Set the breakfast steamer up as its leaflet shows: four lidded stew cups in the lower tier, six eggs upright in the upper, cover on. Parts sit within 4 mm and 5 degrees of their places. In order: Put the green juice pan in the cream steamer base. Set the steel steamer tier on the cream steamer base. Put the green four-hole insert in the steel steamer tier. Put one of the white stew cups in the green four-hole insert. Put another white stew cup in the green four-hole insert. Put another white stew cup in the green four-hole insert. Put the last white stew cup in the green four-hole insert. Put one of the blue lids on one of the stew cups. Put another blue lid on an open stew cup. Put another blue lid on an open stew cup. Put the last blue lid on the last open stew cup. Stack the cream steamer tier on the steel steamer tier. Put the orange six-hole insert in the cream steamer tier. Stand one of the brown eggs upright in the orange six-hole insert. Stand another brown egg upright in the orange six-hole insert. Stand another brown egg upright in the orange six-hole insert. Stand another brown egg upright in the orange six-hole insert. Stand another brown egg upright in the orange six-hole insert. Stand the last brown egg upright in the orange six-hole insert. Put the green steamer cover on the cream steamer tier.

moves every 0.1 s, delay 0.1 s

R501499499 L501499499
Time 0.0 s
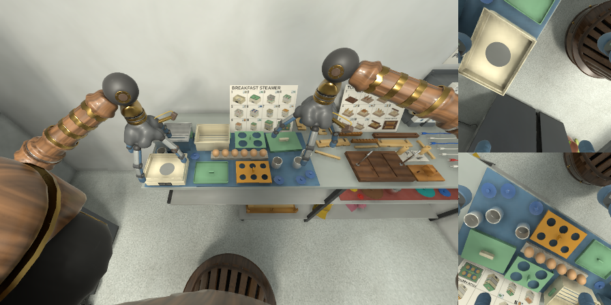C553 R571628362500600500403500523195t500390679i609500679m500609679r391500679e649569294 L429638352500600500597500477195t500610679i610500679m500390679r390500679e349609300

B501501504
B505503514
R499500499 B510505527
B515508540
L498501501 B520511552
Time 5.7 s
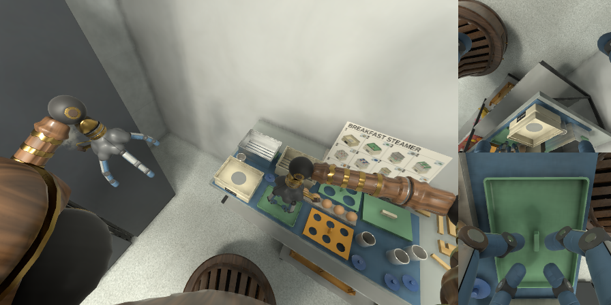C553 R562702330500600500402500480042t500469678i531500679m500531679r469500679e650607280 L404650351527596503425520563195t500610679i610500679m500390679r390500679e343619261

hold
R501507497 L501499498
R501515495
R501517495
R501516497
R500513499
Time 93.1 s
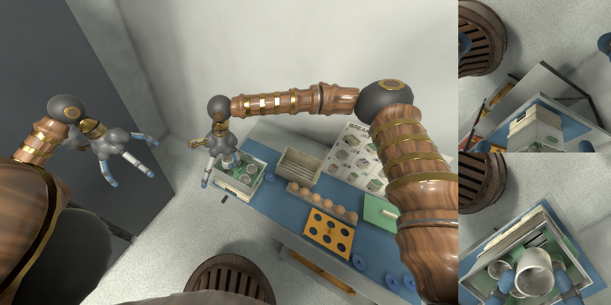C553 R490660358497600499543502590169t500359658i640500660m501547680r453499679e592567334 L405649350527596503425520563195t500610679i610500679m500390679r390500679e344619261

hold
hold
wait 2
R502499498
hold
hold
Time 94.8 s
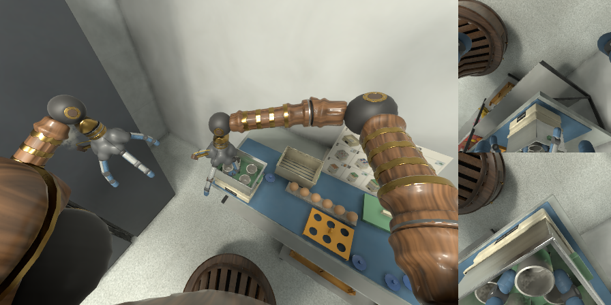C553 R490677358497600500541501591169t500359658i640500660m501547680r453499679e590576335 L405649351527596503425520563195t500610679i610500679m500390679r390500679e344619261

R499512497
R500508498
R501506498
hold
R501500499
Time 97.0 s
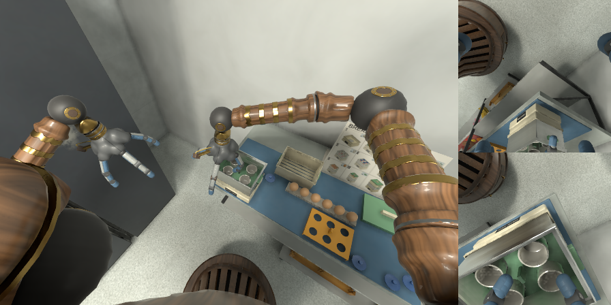C553 R493667358498600500526500597179t500359658i640500660m500557679r442500679e592571334 L405649351527596503425520563195t500610679i610500679m500390679r390500679e344619261

R535485504500468499500e525488492
R535491504501468499500e524490491
R533495503501468499500e522493491
R531496502501468499500e520494491
R530498502501468499500e521495490
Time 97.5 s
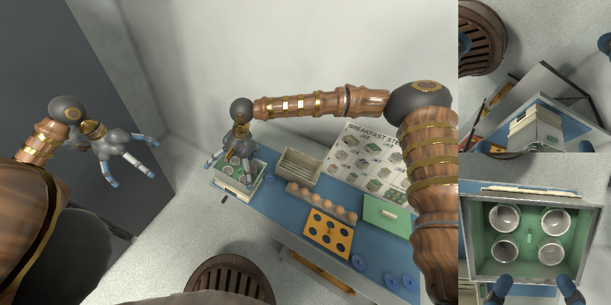C553 R511662361499600501466499594179t500359658i640500660m500557679r442500679e606565329 L405650351527596503425520563195t500610679i610500679m500390679r390500679e344619261

R530499503501468499500e520495490
R530499503501469499500
R530499502501469499500
R530500502501468500500
R530499503501468500500e520496487
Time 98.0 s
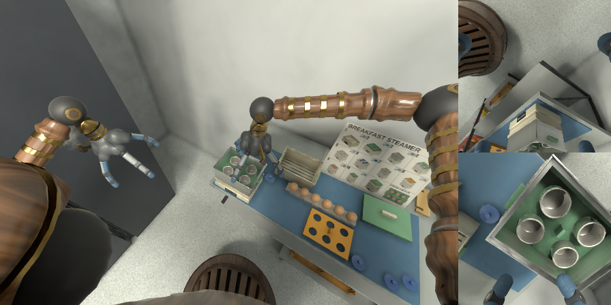C553 R527662362499600502418498557179t500359658i640500660m500557679r442500679e619563322 L405650351527596503425520563195t500610679i610500679m500390679r390500679e344620260

R530499503501468500500e520494486
R531499502501468500500e522496484
R532500502501469501500e522499483
R533500503501469501500e521500483
R534503503501470501500e520503483
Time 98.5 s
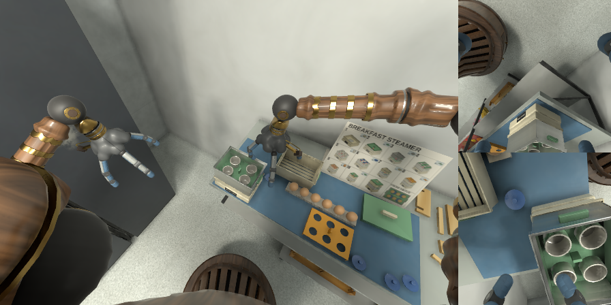C553 R544662365496600503400496498179t500359658i640500660m500557679r442500679e631560313 L405650351527596503425520563195t500610679i610500679m500390679r390500679e344619261

R533505503501472501500e519503483
R529508503501476500500e514504487
R523511502501480500500e511507490
R515512501501486500500
R508512500500490500500
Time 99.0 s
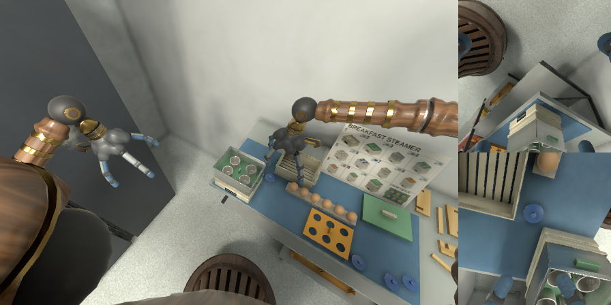C553 R558667367493600502412495453179t500359658i640500660m500557679r442500679e641563304 L404650351527596503425520563195t500610679i610500679m500390679r390500679e344620261

R503508499500495500500
hold
hold
Rm500491501r510500500
Rm500493502r507500502
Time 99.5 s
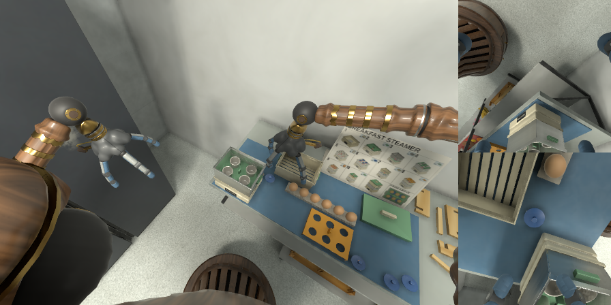C553 R560670367493600501415495447179t500359658i640500660m500557679r443500679e641565304 L404651351527596503425520563195t500610679i610500679m500390679r390500679e344620260

R501500499m500493502r507500502
Rm500493502r507500502
Rm500491501r509500501
Rm500490500r510500500
Rm500488498r511500498
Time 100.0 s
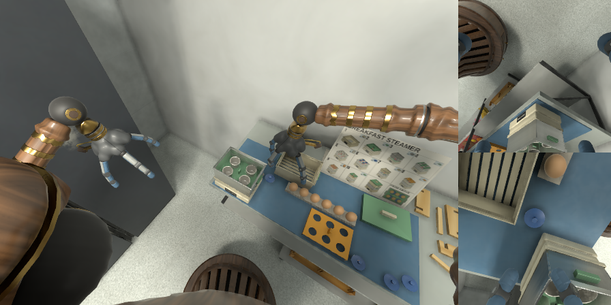C553 R560670367493600501415495447166t500359658i640500660m500544682r455500682e641565304 L404651351527596503425520563195t500610679i610500679m500390679r390500679e344620260

Rm500488498r512500498
Rm500490498r510500498
hold
hold
hold
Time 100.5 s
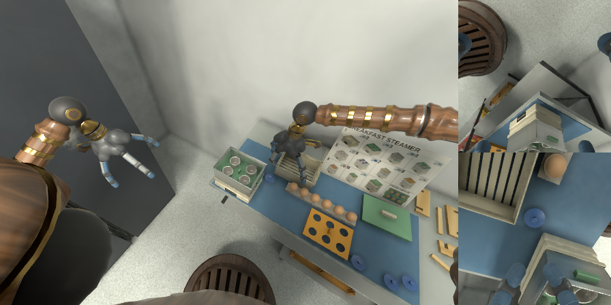C553 R560670367493600501415495447152t500359658i640500660m500530679r470500679e641565304 L404651351527596503425520563195t500610679i610500679m500390679r390500679e344620260

R501510498
R501523498
R501533499
R501537499e494521505
R501539498e494522504
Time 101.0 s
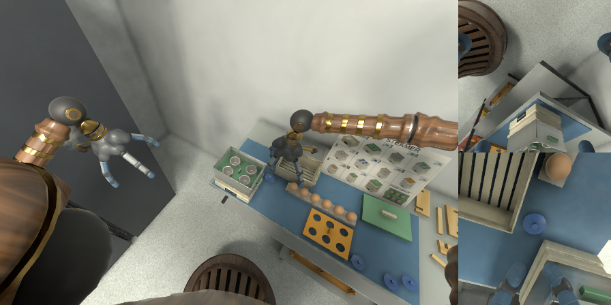C553 R560681367493600501415495447151t500359658i640500660m500530679r470500679e641571305 L404651351527596503425520563195t500610679i610500679m500390679r390500679e344620260

R501539498e494524503
R501539498e493525503
R500536499e492525503
R500530499e493521502
R501525498e494517501
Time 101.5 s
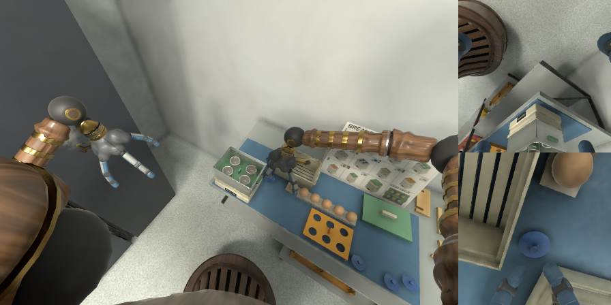C553 R560702367493600501415495447151t500359658i640500660m500530679r470500679e637584306 L404650351527596503425520563195t500610679i610500679m500390679r390500679e344620260

R501519498e495513501
R501512499
R500506499
hold
R501499499
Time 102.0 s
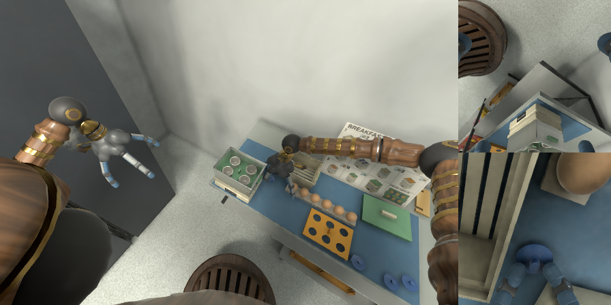C553 R560710367493600501415495447151t500359658i640500660m500530679r470500679e635590307 L404651351527596503425520563195t500610679i610500679m500390679r390500679e344620260

hold
Rm500496500r504500500
hold
Rm500496500r504500500
Rm500496500r504500500
Rm500496500r504500500
Rm500496500r504500500
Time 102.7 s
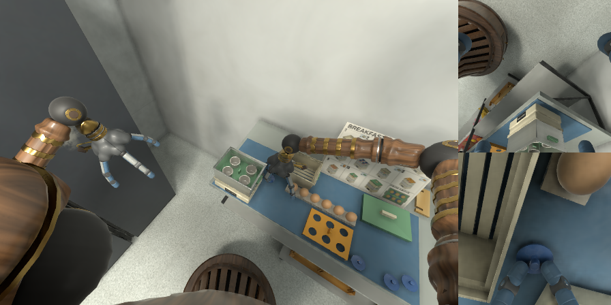C553 R560710367493600501415495447147t500359658i640500660m500525679r474500679e635590307 L404651351527596503425520563195t500610679i610500679m500390679r390500679e344620260

Rm500496500r504500500
Rm500496500r504500500
Rm500496500r504500499
Rm500495499r506500498
Rm499494498r507500497
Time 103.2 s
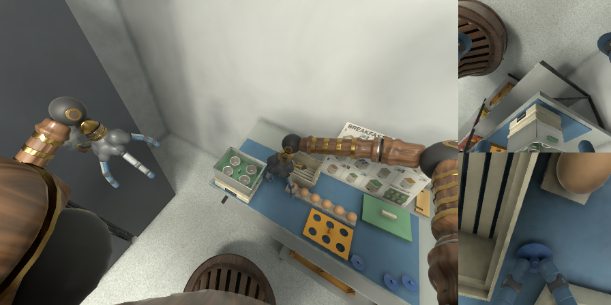C553 R560710367493600501415495447143t500359658i640500660m500521680r479500680e635590307 L404651351527596503425520563195t500610679i610500679m500390679r390500679e344620260

Rm499495497r507500497
Rm498497498r506502497
R501500498m497499499r504504497
R503499496
R506498493
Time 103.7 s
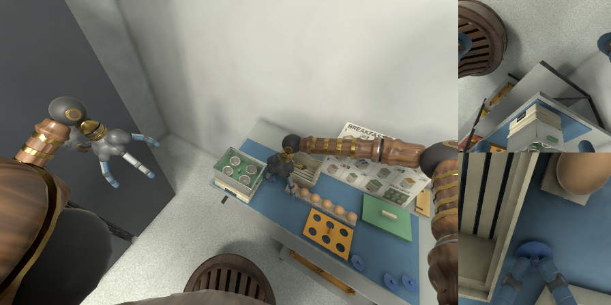C553 R560710366493600501415495447141t500359658i640500660m501520679r481498678e635590307 L404651351527596502425520563195t500610679i610500679m500390679r390500679e344620260

R508499489
R510499486
R511499486
R510499488
R508500490
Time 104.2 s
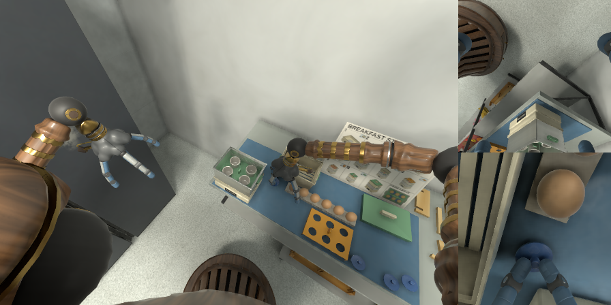C553 R565710361493600502415495448143t500359658i640500660m500521680r482499678e640589302 L404651351527596503425520563195t500610679i610500679m500390679r390500679e344620260

R506501492
hold
hold
hold
Rm500504500r496500500
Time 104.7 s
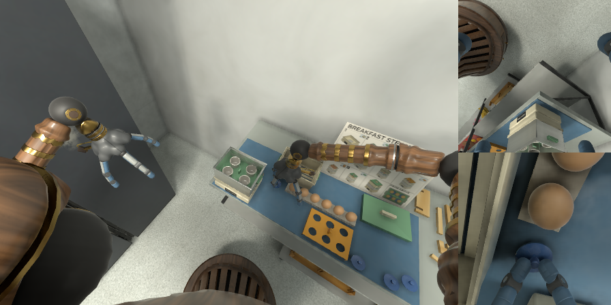C553 R566710359493600502415495447143t500359658i640500660m499521680r481498678e642589300 L404651351527596503425520563195t500610679i610500679m500390679r390500679e344620260

hold
Rm500504500r496500500
Rm500504500r496500500
Rr496500500
Rm500503500r496501500
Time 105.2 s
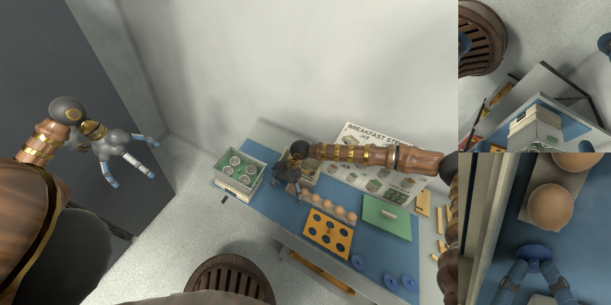C553 R566710358493600501415495447148t500359658i640500660m499526680r476498678e642589300 L404651351527596503425520563195t500610679i610500679m500390679r390500679e344620260

Rm501502500r495501501
Rr496501501
Rm501501500r497501501
hold
Rm500501499
hold
R501497499
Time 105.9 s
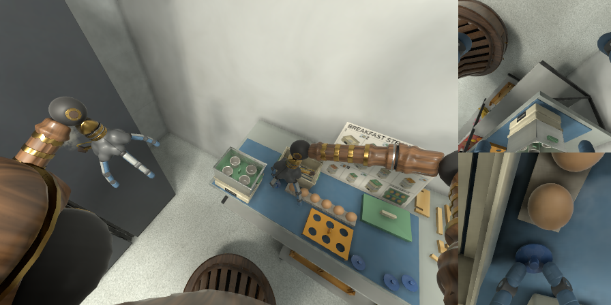C553 R566710358493600501415495447151t500359658i640500660m500529679r471500679e642589300 L404651351527596503425520563195t500610679i610500679m500390679r390500679e344620260

R501487499e501490502
R501474498e504481501
R500463499e506477499
R500459499e506475498
R501463499e504477499
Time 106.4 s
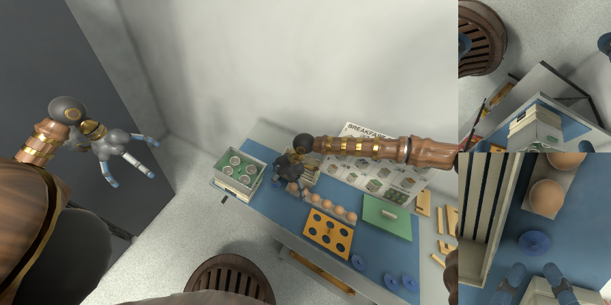C553 R566695358493600502415495447151t500359658i640500660m500529679r471500679e645579299 L404651351527596502425520563195t500610679i610500679m500390679r390500679e344620260

R501472499
R500485499
R500495499
hold
hold
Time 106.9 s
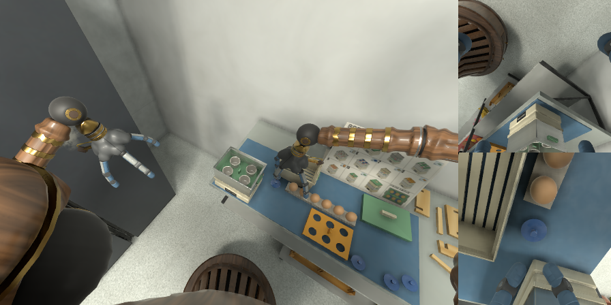C553 R566688358493600502415495447151t500359658i640500660m500529679r471500679e646574299 L404651351527596502425520563195t500610679i610500679m500390679r390500679e344620260

Rm500501501r499500500
Rt500504504i501500500m500512504r483500505
Rt500514511i503500499m500537507r444500507
Rt500524516i504500498m500563503r418500498
Rt500526515i504500498m500566496r406500475
Rt500518510m500546493
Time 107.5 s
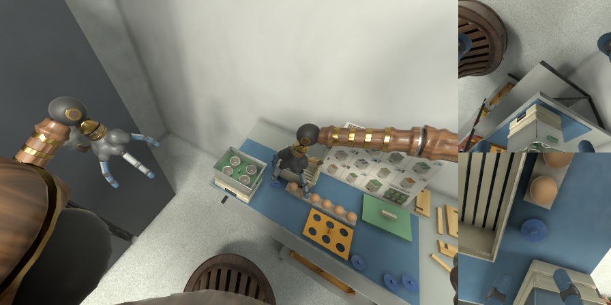C553 R566688358493600501415495447172t500372669i643500659m500564686r421500687e646574299 L404651351527596503425520563195t500610679i610500679m500390679r390500679e344620260

hold
Rr486500489
Rt500501500r494500495
R501497499t500503500m500498500
R501487499t500509500m500492500
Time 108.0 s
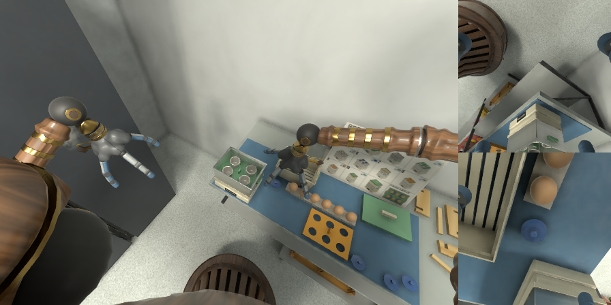C553 R566688358493600501415495447195t500390679i646500658m500609679r355500658e646574299 L404651351527596503425520563195t500610679i610500679m500390679r390500679e344620260

R501476499500498500500t500512500m500489500
R501468499500490500500t500510499m500490499
R500465499500480499500t500507499m500490499e499475501
R500466499500473499500t500506500m500490499e496474504
R499469499500470499500t500506500m500489500e495477504
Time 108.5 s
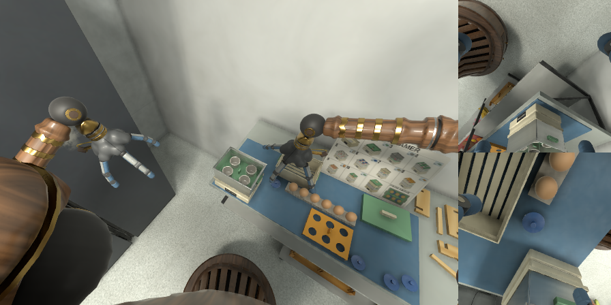C553 R566675358494600501424496435171t500404679i646500658m500595679r354500658e647566298 L404651351527596503425520563195t500610679i610500679m500390679r390500679e344620260

R500471499500469499500t500506500m500488500e498482501
R500471500500468499500t500507500m500488500e498484501
R500473499500468499500t500508500m500488500e495483503
R498475499500468499500t500508500m500488500
R496476500500468499500t500508500m500488500
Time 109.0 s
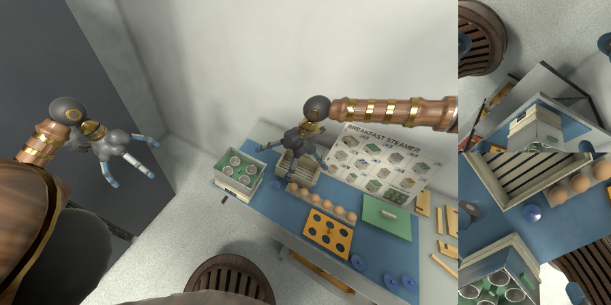C553 R566659359496600498475498403142t500415679i646500658m500577679r354500658e645554298 L404651351527596502425520563195t500610679i610500679m500390679r390500679e344620260

R494481501501469499500t500508500m500488500e492492507
R494500501501469499500t500508500m500488500e492501509
R496518500501468499500t500508500m500488500e493512510
R498530500501468500500t500510500m500488500e495520509
R500534500501470500500t500512500m500488500e497522507
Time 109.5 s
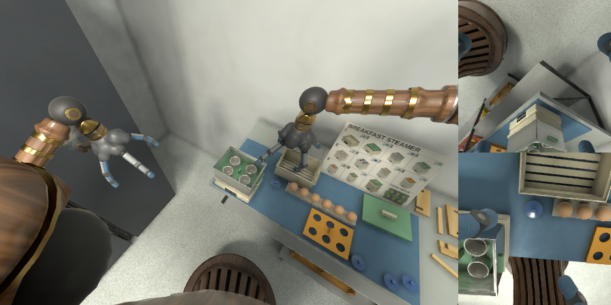C553 R563655359500600498536498407112t500428679i646500658m500559679r354500658e643552301 L404650351527596503425520563195t500610679i610500679m500390679r390500679e344620261

R501543498501478500500t500512500m500488500e495527508
R500551498502487500500t500512500m500488500e496532507
R500553498501494500500t500512500m500488500e494535507
R500552498t500512500m500488500e492534507
R501546498t500512500m500488500e494531504
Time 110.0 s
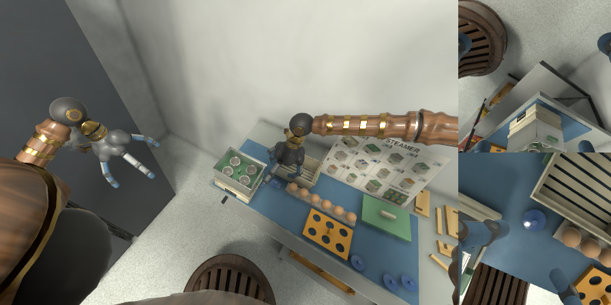C553 R563681360500600499567499426075t500447679i646500658m500541679r354500658e640568305 L404651351527596503425520563195t500610679i610500679m500390679r390500679e344620260

R501536499t500512500m500487500e496524502
R501526498t500512500m500488500e496518502
R501518499t500512500m500494499
R501509499t500512500m500495499
Rt500512500
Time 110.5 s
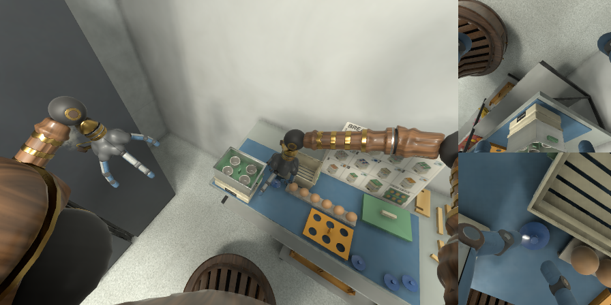C553 R563699360500600499567499425039t500466679i646500658m500524679r354500658e638579307 L404650351527596503425520563195t500610679i610500679m500390679r390500679e344620260

R501499499t500505497i499500501m500489495r502500502
Rt500501500i500500499m500499500r500500499
R500501499t500503499i500500499m500497499r501500500
R500508499t500511496i498500502m500490494r504500503
R501515499501500500500t500500501i503500497m500503502r498500499
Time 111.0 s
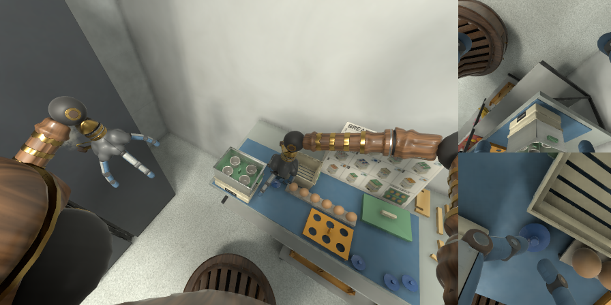C553 R563700360500600499567499425024t500476678i643500660m500519677r356500658e637580307 L404650351527596503425520563195t500610679i610500679m500390679r390500679e344620261

R501517499t500499501i504500496m500501501r499500500
R501517498t500496503i505500496m500509505r498500498
R501513498t500499501m500505502
R501509499r499500499
R500504499r497500497
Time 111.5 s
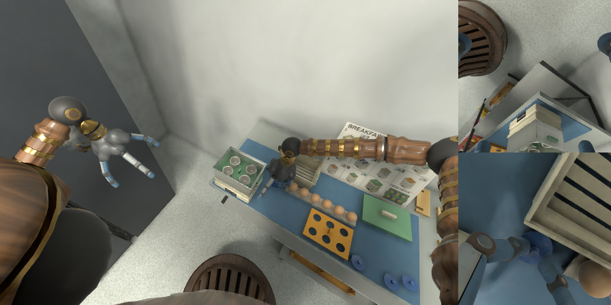C553 R563709359500600500567500425023t500478679i645500659m500521678r357500660e636586307 L404650351527596503425520563195t500610679i610500679m500390679r390500679e344620260

Rr497500497
Rr496500496
Rr497500497
Rt500503500m500497500r496500496
Rt500505500m500495500
Rt500505500m500495500
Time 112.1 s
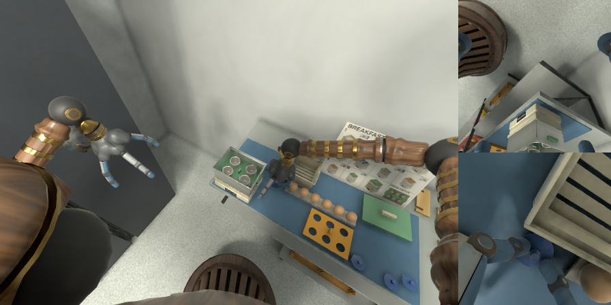C553 R563710360500600500567500425020t500480679i646500657m500520679r359500662e636587307 L404650351527596503425520563195t500610679i610500679m500390679r390500679e344620260

Rt500505500m500494500
Rt500505500m500494500r495500495
Rt500503500m500496500
Rt500503497i498500502m500494496r496500496
Rt500507495i493500506m500489493r499500499
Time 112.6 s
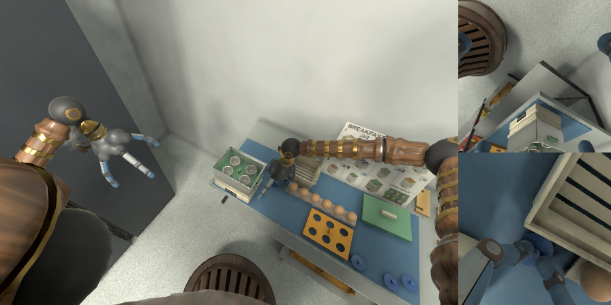C553 R563710360500600500567500425011t500485680i646500657m500515680r360500662e636587307 L404650351527596503425520563195t500610679i610500679m500390679r390500679e344620261

Rt500510494m500486491r503500503
Rt500509495i492500506m500488492r506500504
Rt500509495i492500506m500488493r506500504
Ri492500506r507500505
Ri492500505r508500505
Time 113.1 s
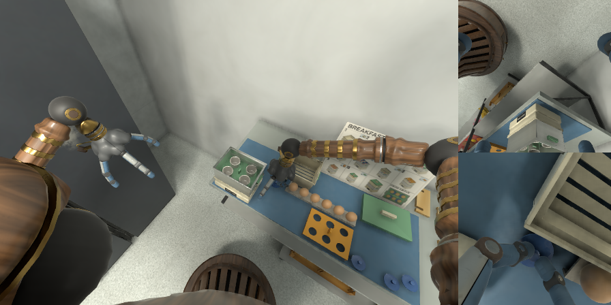C553 R563710360500600500567500425008t500486678i636500666m500514678r367500668e636587307 L404650351527596503425520563195t500610679i610500679m500390679r390500679e344620260

Ri502500498r498500498
Ri502500498r498500498
Ri502500498r498500498
Ri502500498r498500498
hold
hold
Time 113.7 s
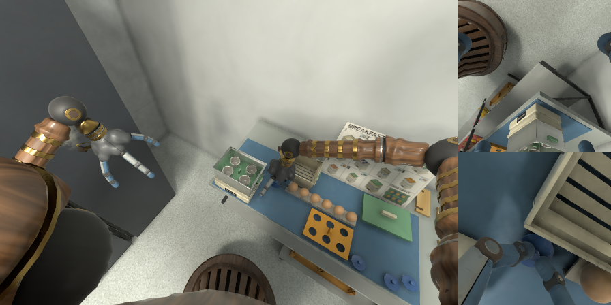C553 R563710360500600500567500425008t500486678i634500666m500514678r368500668e636587307 L404650351527596503425520563195t500610679i610500679m500390679r390500679e344620260

Ri502500498r498500498
hold
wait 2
R501488499
R501476499e504483500
R501463499e504475501
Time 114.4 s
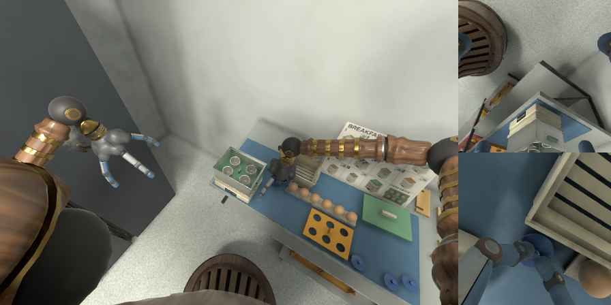C553 R563706360500600500567500425008t500486678i637500664m500514678r366500666e636586306 L404650351527596502425520563195t500610679i610500679m500390679r390500679e344620260

R501453498e506470499
R500443499e509464496
R499438499e507463496
R491438501499503500500e500464501 Le500499502
R481441505499506500500e491467508
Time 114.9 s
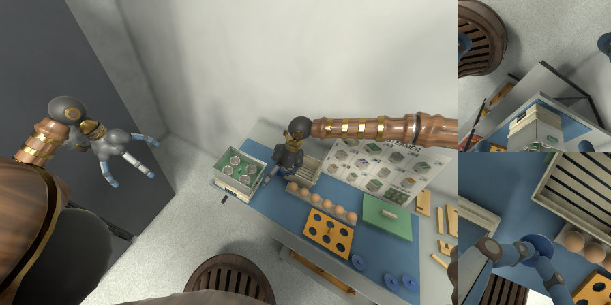C553 R562678360500600501566500425008t500486678i637500664m500514678r366500666e641568305 L404650351527596503425520563195t500610679i610500679m500390679r390500679e344620261

R465451509500507500500e477476520
R452462513500507500500e467484528
R444474515500508500500e456493535
R441484516500509499500e452498535
R440491515500509500500e448503534
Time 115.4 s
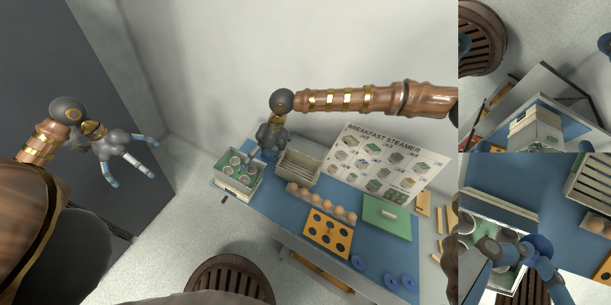C553 R539657367501600501554500416008t500486678i637500664m500514678r366500666e628556315 L404651351527596502425520563195t500610679i610500679m500390679r390500679e344620260

R441495515501508500500e449508530
R447502513501507500500e450510526
R456511510501505500500e457512520
R470519507501503500500e470516513
R484524503501502500500e480517508
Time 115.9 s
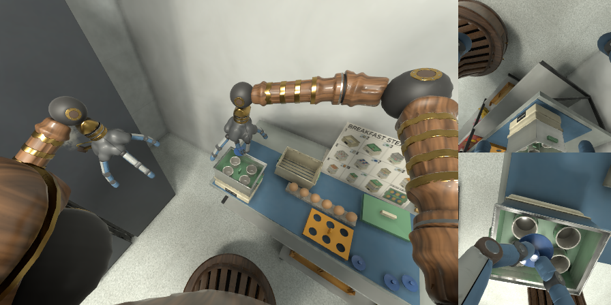C553 R510659375502600501543500410008t500486678i637500664m500514678r366500666e602559331 L405651351527596502425520563195t500610679i610500679m500390679r390500679e344620260

R495522501
R500516499501501501500
R502507499
hold
hold
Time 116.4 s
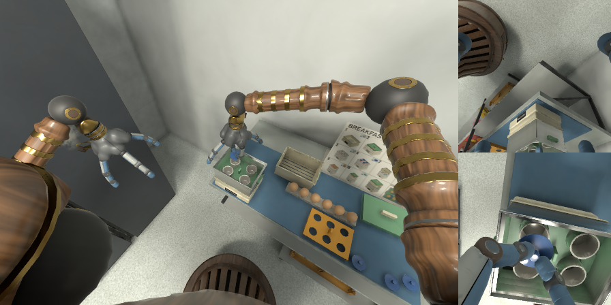C553 R507667375502600501541500409008t500486678i637500664m500514678r366500666e597565333 L405650350527596503425520563195t500610679i610500679m500390679r390500679e344619260

R500499499
hold
hold
R501505499500502500500
R501511499499503499500
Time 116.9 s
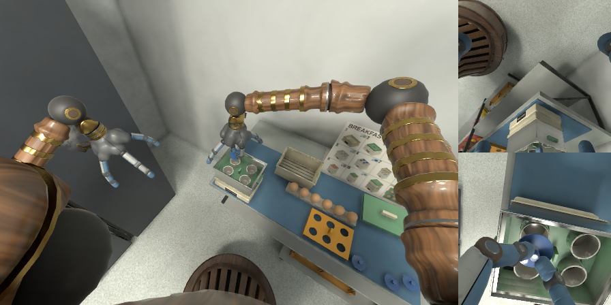C553 R507667376502600501541501409008t500486678i637500664m500514678r366500666e597565333 L405650351527596503425520563195t500610679i610500679m500390679r390500679e344619260

R501514499499502499500
R501513499500501500500
R501511499e496505501
R501509498
R501507498
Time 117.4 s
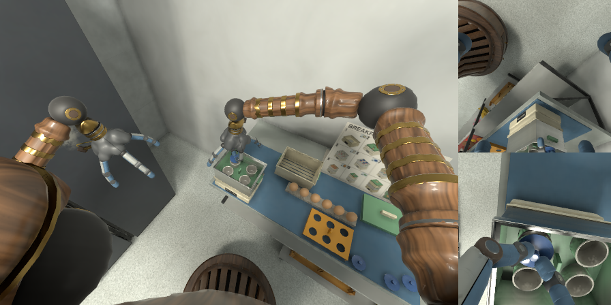C553 R507675376503600500538499407008t500486678i637500664m500514678r366500666e595570333 L405651350527596502425520563195t500610679i610500679m500390679r390500679e344620260

R501505498
R500502499
R500502499
R501502499
R501502498
